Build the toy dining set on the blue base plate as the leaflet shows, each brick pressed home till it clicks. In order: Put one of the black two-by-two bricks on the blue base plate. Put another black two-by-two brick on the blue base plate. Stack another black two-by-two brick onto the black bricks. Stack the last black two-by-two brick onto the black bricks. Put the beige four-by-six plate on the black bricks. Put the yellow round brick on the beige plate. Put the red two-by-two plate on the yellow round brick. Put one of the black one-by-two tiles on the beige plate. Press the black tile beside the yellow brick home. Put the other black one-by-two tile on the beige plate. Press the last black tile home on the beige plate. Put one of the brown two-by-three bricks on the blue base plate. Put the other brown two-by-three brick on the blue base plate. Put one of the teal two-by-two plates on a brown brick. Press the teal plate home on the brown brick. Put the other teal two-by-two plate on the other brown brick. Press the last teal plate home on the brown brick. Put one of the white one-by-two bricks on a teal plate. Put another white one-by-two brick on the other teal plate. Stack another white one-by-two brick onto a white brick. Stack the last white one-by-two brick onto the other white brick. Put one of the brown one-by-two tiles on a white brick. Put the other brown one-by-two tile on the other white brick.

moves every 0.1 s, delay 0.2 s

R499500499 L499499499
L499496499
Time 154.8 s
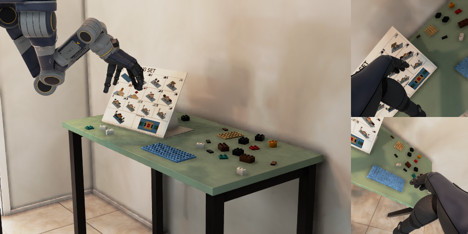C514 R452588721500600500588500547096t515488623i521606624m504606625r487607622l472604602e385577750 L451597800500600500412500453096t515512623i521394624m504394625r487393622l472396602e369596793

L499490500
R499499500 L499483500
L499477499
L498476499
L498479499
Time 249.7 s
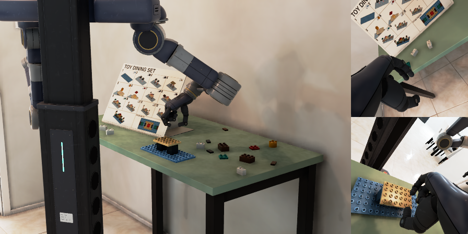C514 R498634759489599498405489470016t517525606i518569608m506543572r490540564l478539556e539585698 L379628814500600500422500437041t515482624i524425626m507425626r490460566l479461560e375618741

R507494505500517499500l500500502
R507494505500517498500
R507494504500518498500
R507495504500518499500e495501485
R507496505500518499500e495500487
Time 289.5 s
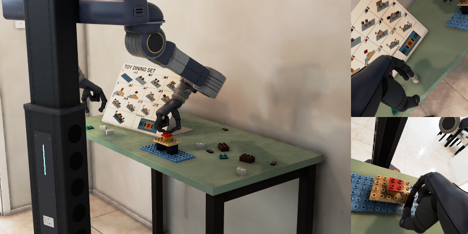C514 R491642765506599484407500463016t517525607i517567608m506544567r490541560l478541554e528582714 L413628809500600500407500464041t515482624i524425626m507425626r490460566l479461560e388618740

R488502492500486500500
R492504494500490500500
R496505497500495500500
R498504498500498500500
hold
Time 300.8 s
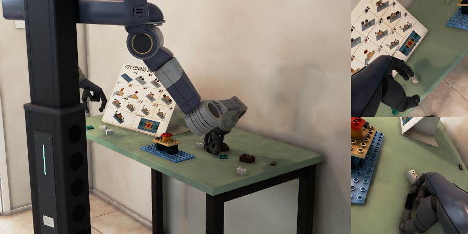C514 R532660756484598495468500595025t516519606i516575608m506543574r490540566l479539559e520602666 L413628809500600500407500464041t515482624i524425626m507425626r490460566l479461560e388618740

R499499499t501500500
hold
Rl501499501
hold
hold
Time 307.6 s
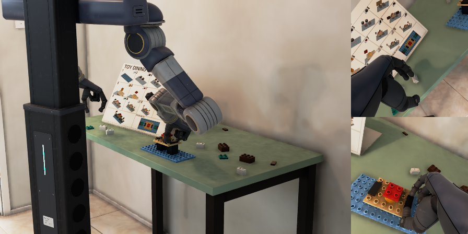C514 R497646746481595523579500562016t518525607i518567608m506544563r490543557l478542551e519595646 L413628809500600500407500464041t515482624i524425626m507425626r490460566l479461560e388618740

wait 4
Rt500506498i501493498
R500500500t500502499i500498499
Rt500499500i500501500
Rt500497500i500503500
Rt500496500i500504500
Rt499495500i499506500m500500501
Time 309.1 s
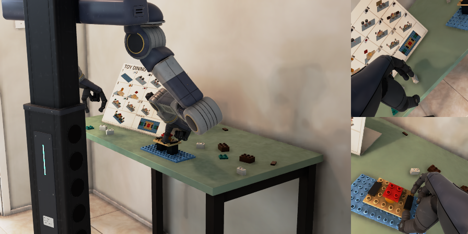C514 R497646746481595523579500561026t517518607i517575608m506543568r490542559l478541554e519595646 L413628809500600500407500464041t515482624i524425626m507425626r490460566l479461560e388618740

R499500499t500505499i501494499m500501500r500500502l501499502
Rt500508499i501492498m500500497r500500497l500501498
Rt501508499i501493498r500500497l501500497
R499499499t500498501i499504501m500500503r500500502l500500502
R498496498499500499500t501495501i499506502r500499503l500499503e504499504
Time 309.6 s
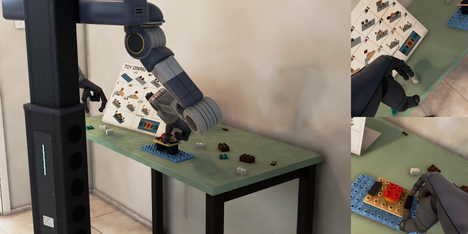C514 R497647746481595523579500562021t516522606i517571607m506544572r490541564l479539557e519595646 L413628809500600500407500464041t515482624i524425626m507425626r490460566l479461560e388618740

R496493496497500497500t500495501i499506502r500500502l500500503e507499510
R493495493493500495500i500502500r500500501e507503518
R489498491491500493500e502509521
R490501491492500493500
R493502493493500495500
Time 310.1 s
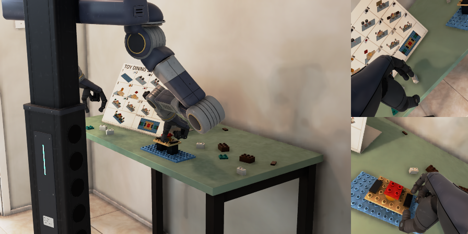C514 R495645744486597518579500562024t517520607i516575608m506544575r490540565l479539559e521595650 L413628809500600500407500464041t515482624i524425626m507425626r490460566l479461560e388618740

R496504496496500497500
R498506498
R500506499
R500507499
R499507499i499500502
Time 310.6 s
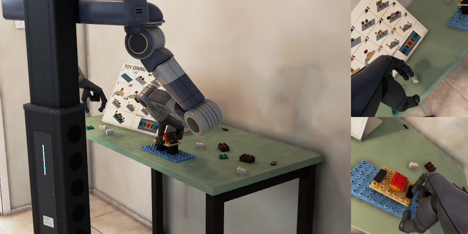C514 R493646741494599508579500561024t516520607i517574606m506544575r490540566l479539559e520599656 L413628809500600500407500464041t515482624i524425626m507425626r490460566l479461560e388618740

hold
R498506498i499501504
R498505498i499502505
R498500498
R499497498i499502505
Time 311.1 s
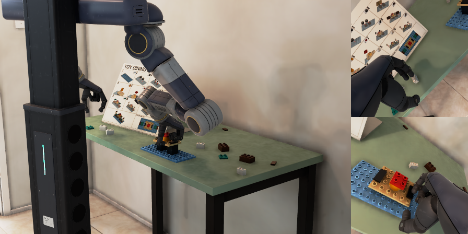C514 R493647741494599509579499561024t516520607i517573605m506544575r490540566l479539559e520599655 L413628809500600500407500464041t515482624i524425626m507425626r490460566l479461560e388618740

R499498498
hold
hold
R500500499
R500494499i500501500
R501486499
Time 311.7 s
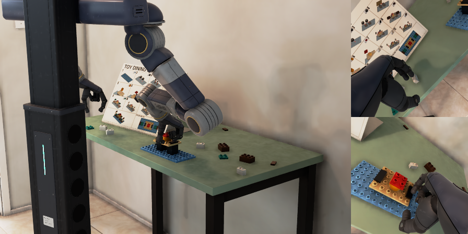C514 R492645741494599508579500562024t516520607i516574610m506544575r490540566l479539559e520599656 L413628809500600500407500464041t515482624i524425626m507425626r490460566l479461560e388618740

R504483499i500500498
R506484498i500499498
R505490498
hold
R500499500
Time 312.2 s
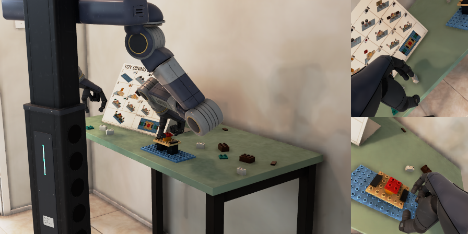C514 R494639741493599508579500561025t516519607i516575608m506544575r490540566l479539559e520599655 L413628809500600500407500464041t515482624i524425626m507425626r490460566l479461560e388618740

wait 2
Rt501499504i500503506m500500504
Rt501491512i501513514m499503520
Rt500481516i504526515m498523541
Rt499474512i506527509m499555544
Rt500478504i506515502m501552528
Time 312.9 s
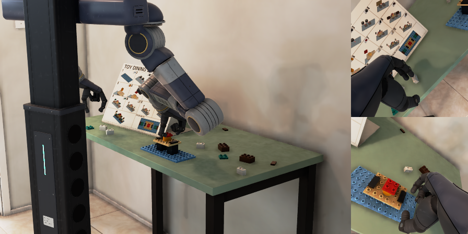C514 R495638741493599508579500561030t517517612i516580615m506543582r490540566l479539559e520598655 L413628809500600500407500464041t515482624i524425626m507425626r490460566l479461560e388618740

Rt500487500i504504500m502535508
Rt499495499i502501500m501517500
Ri501500501
Ri500501500
hold
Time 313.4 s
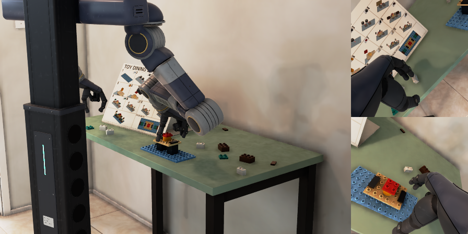C514 R495638741493599508579500561096t516488623i523605624m506601626r490540566l479539559e520598655 L413628809500600500407500464041t515482624i524425626m507425626r490460566l479461560e388618740

R501500499t499508501i500496501m500496500
R506498498t499516501i500488501m500488500
R512496497t499515501i500488501
R521496496499499499500t500512500i500489500m500489500
R529497495499498499500t500513500i500489500m500488500
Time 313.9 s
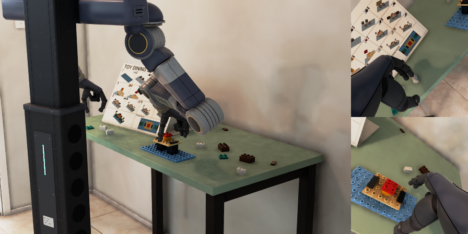C514 R496638740493599508579500561089t515496624i523600626m506601626r490540566l479539559e521598654 L413628809500600500407500464041t515482624i524425626m507425626r490460566l479461560e388618740

R535498493499497499500t500513500i500489500m500488500
R539499492499497499500t500507500i500489500m500488500
R541500492499497499500t500504500i500495500m500495500
R541500492499497498500t500502500i500495500m500495500
R541501492499497498500t501500500i500499500m500499500
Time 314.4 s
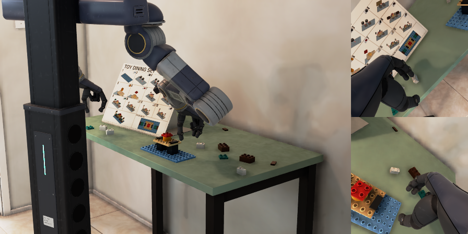C514 R513637737494600506576501565051t515516624i523581626m506582626r490540566l479539559e527586644 L413628809500600500407500464041t515482624i524425626m507425626r490460566l479461560e388618740

R541502492499497499500t500505499i500496499m500496499r500500499l500500499
R541503492499497499500t500501500i500498500m500498500r500500501l501500500
R541504492499497498500t500506499i500496499m500496499r500500499l500500499
R541505492499498498500t500499500i501500500m500499500r500500501l500500501e509477498
R540507493499498498500
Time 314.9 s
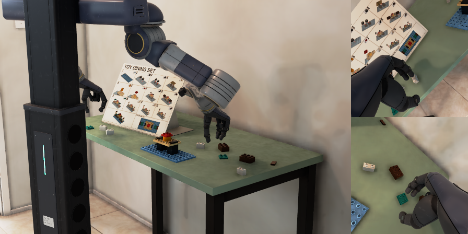C514 R536638733496600503572501569042t515519624i523576625m506576625r490540566l479539559e531572636 L414628809500600500407500464041t515482624i524425626m507425626r490460566l479461560e388618740

R538509493499497498500
R534511493499497499500
R528512494500498499500i499500500
R521513496500499499500
R511513497
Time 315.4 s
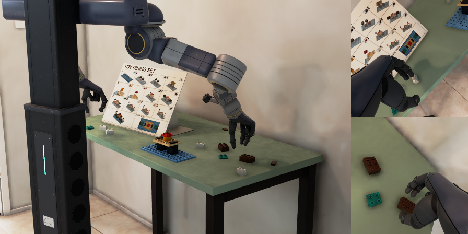C514 R560644728499600500568500573042t515519624i524576625m506575625r490540566l478539560e536561637 L414628809500600500407500464041t515482624i524425626m507425626r490460566l479461560e388618740

R503511499
hold
hold
R499499499
hold
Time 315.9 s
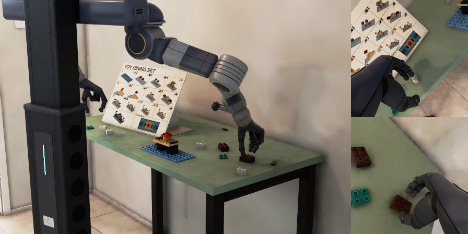C514 R565649728499600500568500574042t515518624i523576625m506575625r490540566l478539560e536563638 L414628809500600500407500464041t515482624i524425626m507425626r490460566l479461560e388618740

R499500500
R499503500500499499500
R498506499e500504503
R498509499
R498510500t500502500i500498500m500498500
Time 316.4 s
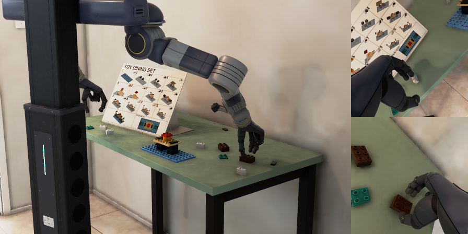C514 R565650727500600500567500574042t515518624i523576625m506575625r490540566l478539560e536563638 L414628809500600500407500464041t515482624i524425626m507425626r490460566l479461560e388618740

R499507500t500508499i500497499m500496499r500500499l501500499
R499503499t500502500i500498500m500498500
R499501499t501509499i500495500m500495499
Rt500497501i500500501m500501501
Rt500497501l500500501
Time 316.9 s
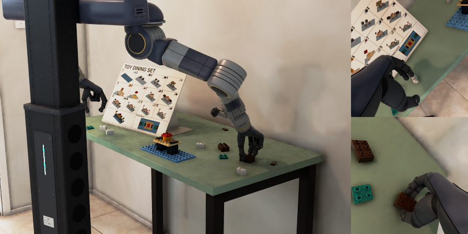C514 R564654727500600500567500574035t515523624i523573625m506572625r490540566l479539559e535566639 L414628809500600500407500464041t515482624i524425626m507425626r490460566l479461560e388618740

Rt500496501i500497500m500497501r500500501
Rt500499500i500495500
Ri500495500m500495500
Ri500495500m500494500
Ri500495500m500494500
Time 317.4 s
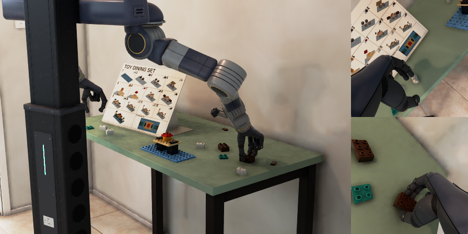C514 R565654727500600500567500574032t515521624i523568625m506569626r490540566l479539560e535566639 L414628809500600500407500464041t515482624i524425626m507425626r490460566l479461560e388618740

Ri500495500m500494500
Rm500500499
Rt501515497i500495498m500494497r500500498l500500499
Rt502529492i499490496m500489494r500500497l500500497
Rt504537487i498484494m499483493r500500497
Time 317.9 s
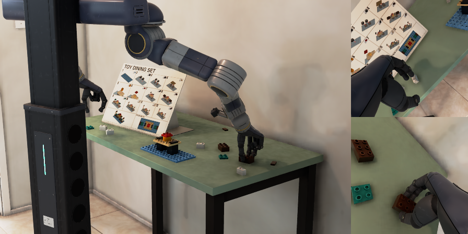C514 R565654727500600500567500574029t515519624i523563626m506564626r490540566l479539560e535566639 L414628809500600500407500464041t515482624i524425626m507425626r490460566l479461560e388618740

Rr500500497l501500497
Ri497482493m499482492r500500497
Rr500500497l501501498
Rr500500497l500500498
hold
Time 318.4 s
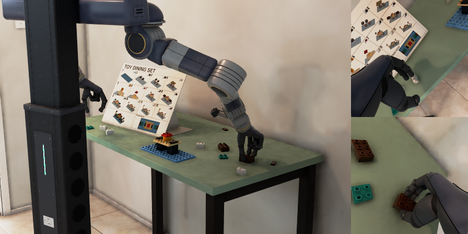C514 R565654727500600500567500574025t516523624i524563625m505563625r490540561l479540555e535566639 L414628809500600500407500464041t515482624i524425626m507425626r490460566l479461560e388618740

Rt503535487r500501497l500500498
hold
R499499500
Rr499501498l500501498
hold
R498499500
Rr500502499l500501499
R499499500
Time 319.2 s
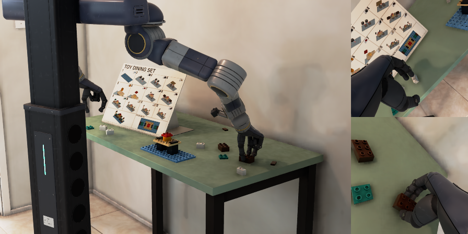C514 R565654727500600500567500574025t516523624i524563625m505563625r490541557l478541552e535566639 L414628809500600500407500464041t515482624i524425626m507425626r490460566l479461560e388618740

R499496500
R497489500
R488486501500501500500
R473489503500502500500
R461492505500502500500e489517495
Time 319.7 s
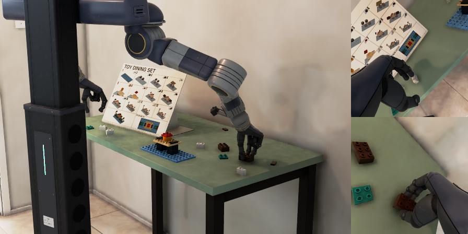C514 R563651728500600500567500574025t516523624i524563625m505563625r490543556l478542551e535565638 L414628809500600500407500464041t515482624i524425626m507425626r490460566l479461560e388618740

R455494507500503500500e488522498
R453496507500503500500
R453497507500503500500
R453498507500503500500t502535487
R452499507499503500500e489526511
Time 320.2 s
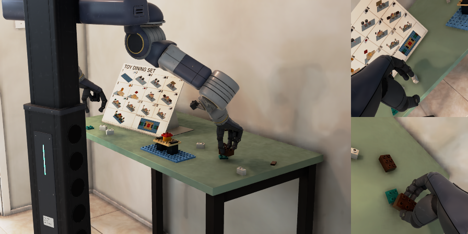C514 R544648731500600500571500571025t516523624i524563625m505563625r490543556l478542551e529575636 L414628809500600500407500464041t515482624i524425626m507425626r490460566l479461560e388618740

R452500507499502500500
R452501507500502500500
R456502506500503500500
R463503505e492520518
R473504503500501501500e501510517
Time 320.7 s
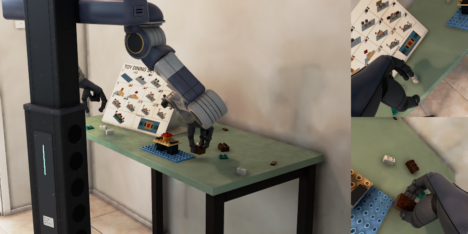C514 R517648735501600500574499567025t515523624i524563625m505563625r490543556l478542551e521590642 L414628809500600500407500464041t515482624i524425626m507425626r490460566l479461560e388618740

R485506501e505502513
R494506500e504500507
R498503500e502500503
R499500499
hold
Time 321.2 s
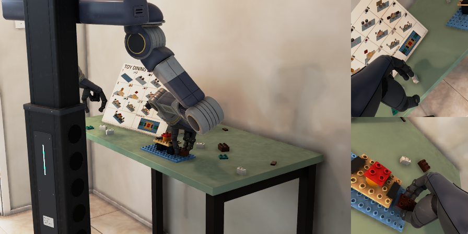C514 R505650737500600500576500565025t515523624i524563625m505563625r490543556l478542551e520596649 L413628809500600500407500464041t515482624i524425626m507425626r490460566l479461560e388618740

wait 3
R500500499
hold
R500500500
R500500500
hold
hold
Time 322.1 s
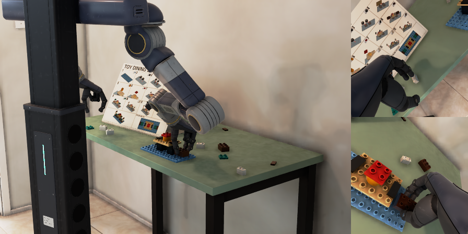C514 R505651737500600500576500565025t515523624i524563625m505563625r490543556l478542551e521596649 L413628809500600500407500464041t515482624i524425626m507425626r490460566l479461560e388618740

R500501499500501499500
R500502499500502499500
R499502499
R499502499
R499504500
R500507500
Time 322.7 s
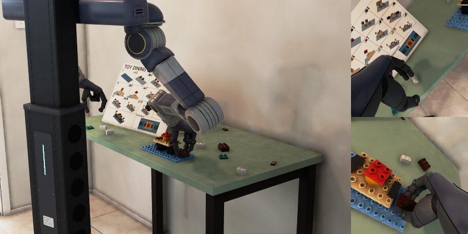C514 R505652737501600500577499564025t515523624i524563625m505563625r490543556l478542551e520596649 L413628809500600500407500464041t515482624i524425626m507425626r490460566l479461560e388618740

R500509499
R500511499
hold
hold
R500504499
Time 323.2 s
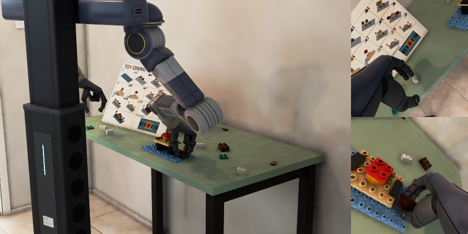C514 R505653737501600501577499564025t515523624i523563625m505563625r490543556l478542551e520596649 L413628809500600500407500464041t515482624i524425626m507425626r490460566l479461560e388618740

R500500499
R499500499
hold
hold
Rt503527492i498487496m500487495
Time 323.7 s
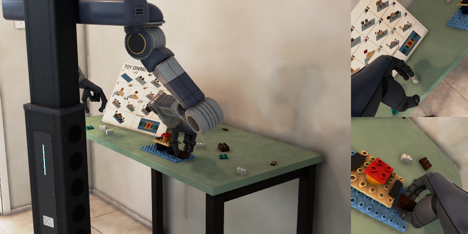C514 R505653737501600500577500564025t515523624i523563625m505563625r490543556l478542551e520597649 L414628809500600500407500464041t515482624i524425626m507425626r490460566l479461560e388618740

Rt501509498i499496499m500495498
Rt500499500i500501500m500501500
Rt500498500i500502500m500502500
Rt500497500i500503500m500503500
Rt500496500i500504500m500504500
Rt500495500i500508500m500509500r500498504l500499504
Rt500499500m501508500r500499504l500499503
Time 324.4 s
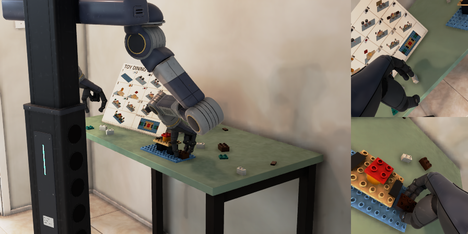C514 R505653737501600500577500564031t515520624i523566625m505566625r490543556l478542551e520596649 L413628809500600500407500464041t515482624i524425626m507425626r490460566l479461560e388618740

Rt500501500m501505500r500498507l501498505
Rt500502500l501499502
R500498500t500501500i500502500m501501500r500500504l500500502
R500492500r500500502l500500502
R501484500500501499500m500501500r500500502
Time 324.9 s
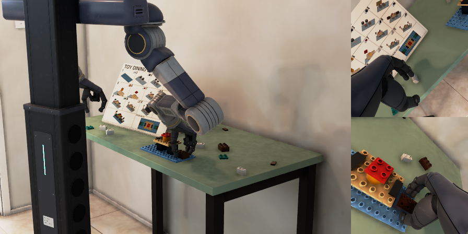C514 R505653737501600500577499564041t515518624i523574625m506575625r490541562l478540556e520596649 L413628809500600500407500464041t515482624i524425626m507425626r490460566l479461560e388618740

R511480506500504500500
R522481514500507500500r500500502l500500502
R532486521500510500500
R539492525500513500500l501500501
R541496526500514500500l501500501
